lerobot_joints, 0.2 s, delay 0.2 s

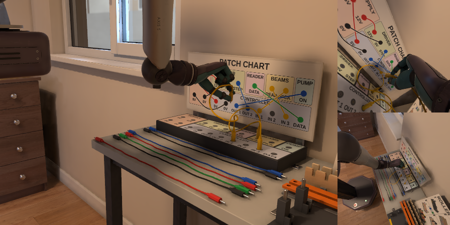R joints 35 68 23 110 -7 -73 -45, 619 -148 161, 60 -43 -68, 78 12 61, 1, tips 16 35 125, 16 58 126, 7 44 65, -10 42 58, -22 41 53. Torso joints 777. Base. Camera -98 -701 332, 64 73 -25, 75 -66 1
{"j1.pos": 35.4, "j2.pos": 67.6, "j3.pos": 22.7, "j4.pos": 109.9, "j5.pos": -6.5, "j6.pos": -72.7, "j7.pos": -45.0, "grip.pos": 1, "thumb_x.pos": 16.3, "thumb_y.pos": 35.3, "thumb_z.pos": 124.8, "index_x.pos": 15.8, "index_y.pos": 57.7, "index_z.pos": 125.8, "middle_x.pos": 6.6, "middle_y.pos": 44.0, "middle_z.pos": 65.4, "ring_x.pos": -10.3, "ring_y.pos": 41.9, "ring_z.pos": 58.4, "little_x.pos": -21.6, "little_y.pos": 41.0, "little_z.pos": 53.0, "t1.pos": 777.1, "forward.pos": 0.0, "left.pos": 0.0, "turn_left.pos": 0.0}

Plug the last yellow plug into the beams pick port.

{"j1.pos": 31.9, "j2.pos": 62.5, "j3.pos": 17.9, "j4.pos": 102.0, "j5.pos": 5.2, "j6.pos": -57.8, "j7.pos": -60.0, "grip.pos": 0, "thumb_x.pos": 17.3, "thumb_y.pos": 45.9, "thumb_z.pos": 121.7, "index_x.pos": 17.8, "index_y.pos": 47.2, "index_z.pos": 122.8, "middle_x.pos": 6.6, "middle_y.pos": 44.9, "middle_z.pos": 64.5, "ring_x.pos": -10.3, "ring_y.pos": 42.4, "ring_z.pos": 57.3, "little_x.pos": -21.1, "little_y.pos": 41.0, "little_z.pos": 53.1, "t1.pos": 776.5, "forward.pos": -0.1, "left.pos": 0.1, "turn_left.pos": 0.0}
